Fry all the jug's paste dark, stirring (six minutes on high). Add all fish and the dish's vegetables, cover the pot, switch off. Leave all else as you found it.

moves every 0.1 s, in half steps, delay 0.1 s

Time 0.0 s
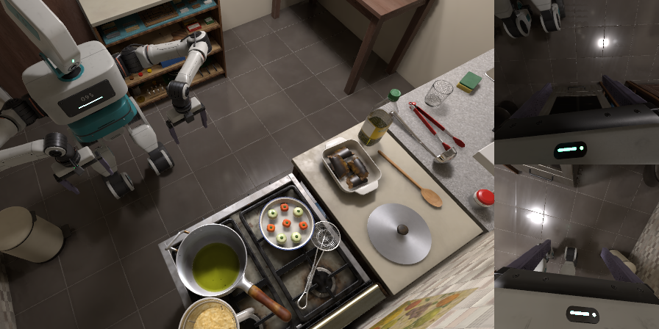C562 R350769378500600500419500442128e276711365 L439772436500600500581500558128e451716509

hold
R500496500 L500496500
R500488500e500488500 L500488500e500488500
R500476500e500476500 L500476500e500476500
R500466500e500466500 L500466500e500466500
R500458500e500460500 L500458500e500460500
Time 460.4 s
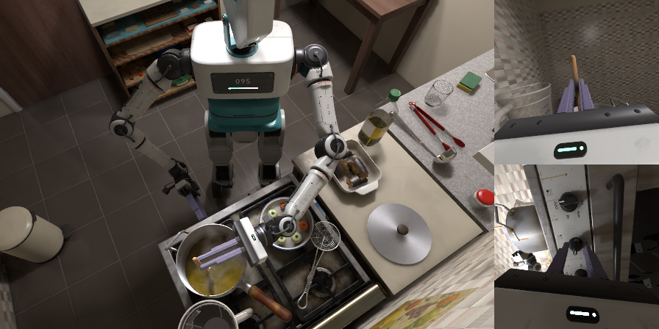C562 R454797348550500413526596515040e380737424 L467713289412485456455500589011e569716381

L535498553500502500500
L504500564500508500500
L471500551500514500500
L447502524500518500500
L448500485500510500500e446480474
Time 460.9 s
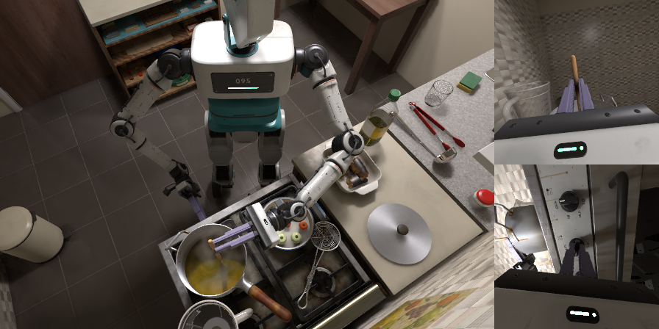C562 R455797346550499413526596514011e381737423 L474713300411484456456500590011e582720386

L469500455500498500500e446484478
L509500450500486500500e480496492
L542500461500482500500e515506506
L539500477500488500500
hold
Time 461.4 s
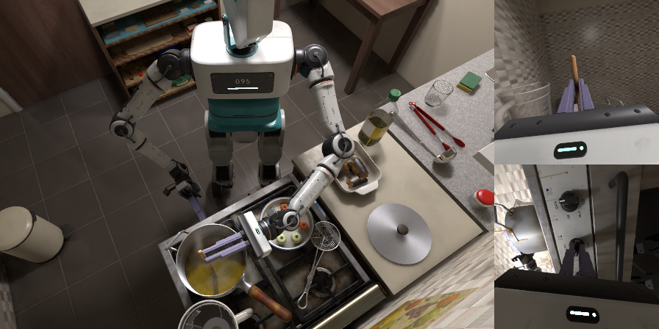C562 R455797346550499413526596514011e381737423 L468713294411484456456500590011e575718383

L498502499500498500500
hold
L500500500
hold
hold
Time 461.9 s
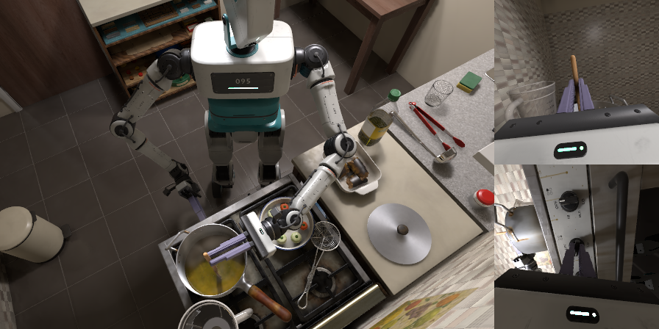C562 R455797346550500413526596514011e381737423 L472713292413484453453500588011e575718383

hold
R499504502494500515500 L521500522500502500500
R499504502484500530500e502498496 L538500544500504500500
R499504502474500548500 L525500560500508500500
R499504502467502560500 L491498565500512500500
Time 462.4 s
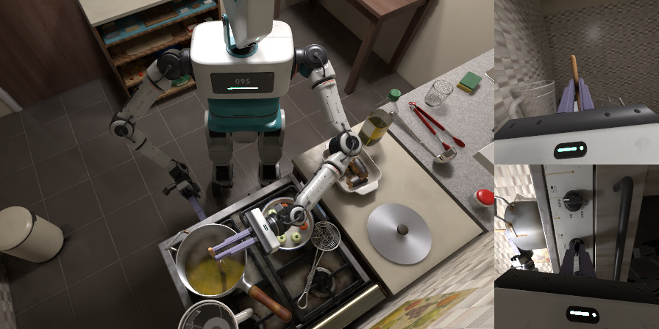C562 R455797346550500413516598508011e381737423 L476713297413485454453500588011e582719386

R499504502466502564500 L457500554500514500500
R499502502463502565500 L437500533500512500500
R499502502463502565500 L429500504500508500500
R499502502464502561500e501502498 L436500483500504500500
R499502502476502544500 L459500479500502500500
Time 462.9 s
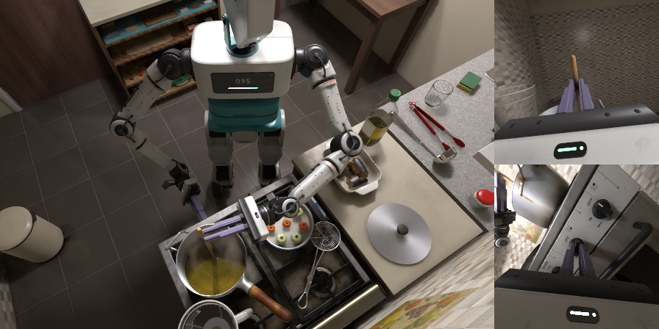C562 R455797346550500413459588476011e380737424 L465713307408484463463500593011e580720385

R499502502486500524500 L483500482
R499502502491500516500 L495498485
R499502502492500514500 L495500485500498500500
R499502502493500512500 L493500486
R499502502493500512500 L494500487
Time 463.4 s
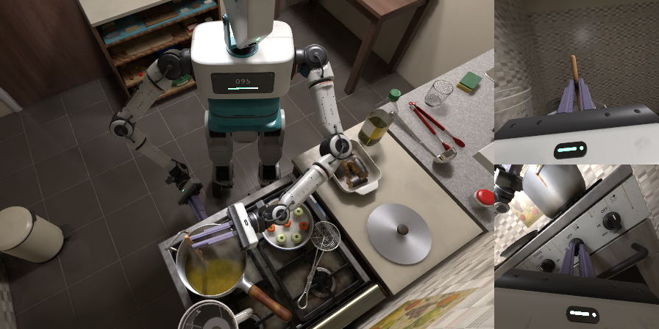C562 R455797346550500413439571465011e380737423 L459713303408484464464500593011e571718382

R499502502492500514500 L494500487
R504502502491500511500 L495500485500498500500
R507500503492500510500e502524542 L493500486
R506500502491500511500e501540582 L493500486500498500500
R506500502490500515500e511546595 L500500485
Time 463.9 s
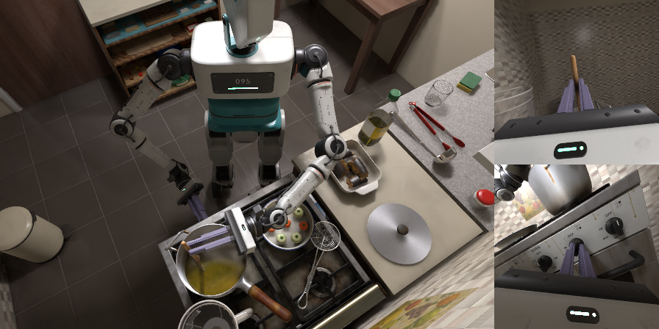C562 R455797346550500413430560460011e380738427 L457713299408484463462500593011e567718381

R504500501489500517500e518542585 L506500481500498500500
R502500501489500517500e521534567 L506500479500496500500
R502500501490500515500e522528552 L506500481
R502500501490500515500e524524542 L506500481
R502502501489500517500e524522538 L505500483500498500500
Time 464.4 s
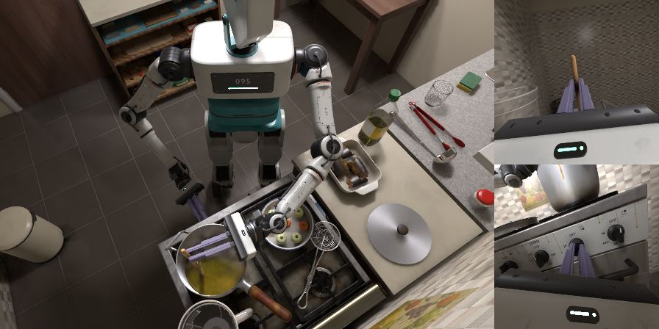C562 R455797346550501413422545456011e383748447 L458713294409484461460500592011e564716380

R502502501489500517500e523520533 L505500483500496500500
R502502501488500519500e526520532 L514500476500496500500
R502500501484500524500e531522534 L534500464500494500500
R502502501484500524500 L554500463500492500500
R502502501490500513500 L570500477500490500500
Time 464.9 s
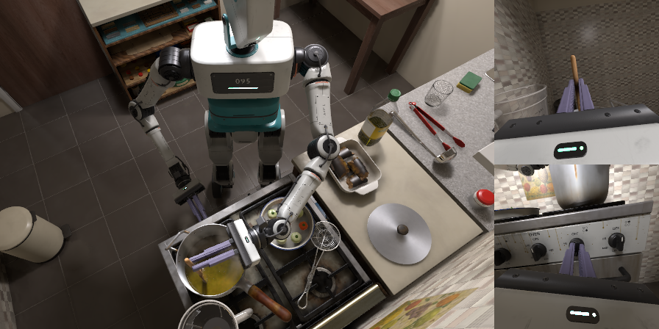C562 R455797346550501413416525452011e389753457 L461713288411484458458500591011e561714380

R502502501496500505529 L572500499500492500500
L566502523e582510520
L557500540e584510527
L542500556e578514532
L521500567499504502500e564514533
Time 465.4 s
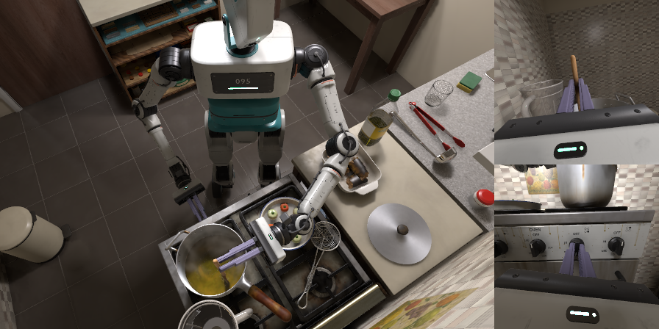C562 R455797346550501413414517451012e391754458 L480713289413485453452500588011e579717384

L497500572499508502500e545512527
L475500567500510500500e522510515
L454498555500510500500
R496498505 L440498536500510500500
R489500517 L430500513500510500500
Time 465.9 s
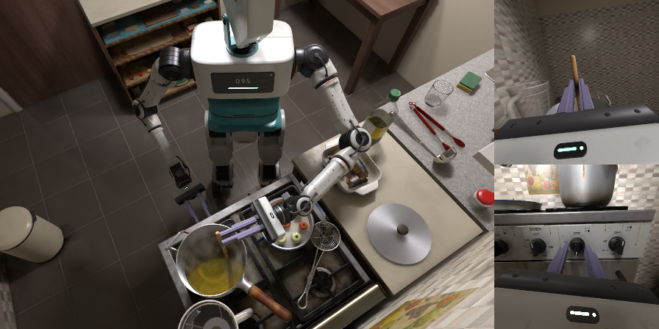C562 R455797346550500413415517451040e391754458 L479713306411484457457500590011e589720390

R482500527 L434500488500508500500
R483500532 L443500466
R487500527e496494526 L459500457500502500500
R492500514e502500516 L480500475
Re501500503
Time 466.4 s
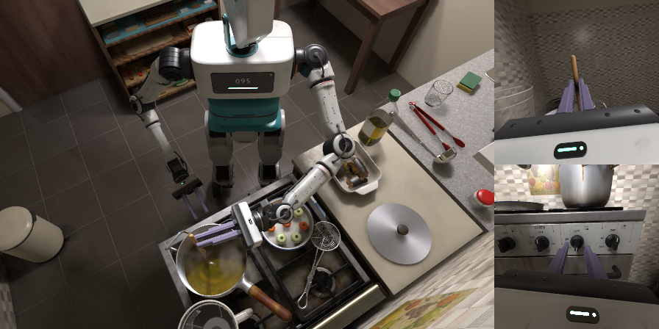C562 R452797353550501413414517451040e389751464 L461713303408484464464500593011e573718383

L503500499
hold
hold
hold
hold
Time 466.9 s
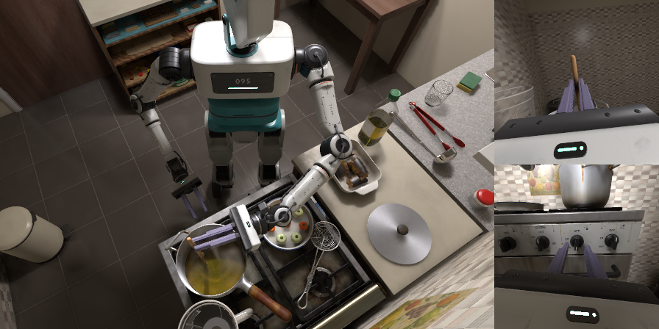C562 R451797353550500413415517451040e389751464 L460713302408484464463500593011e572718382

hold
L513486494500498500500
L528470490500494500500
L538452487499494502500
L538440487499494502500
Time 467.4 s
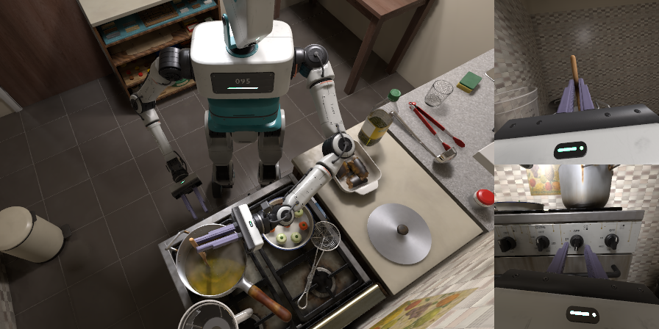C562 R451797353550500413415517451040e389751464 L463710301409484462461500592011e575716383

L531430489499494502500
L519420495
L508414497
L501412498
L500418500e506438491
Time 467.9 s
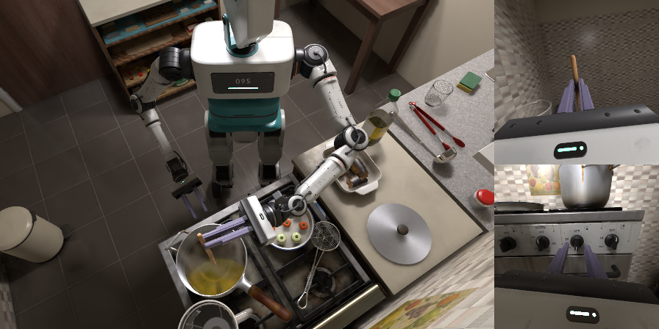C562 R451797353550500413415517451040e389751464 L470690298411483459458500591011e581705381

L502432501e508442497
L500450500
L500466500
L500484500
hold
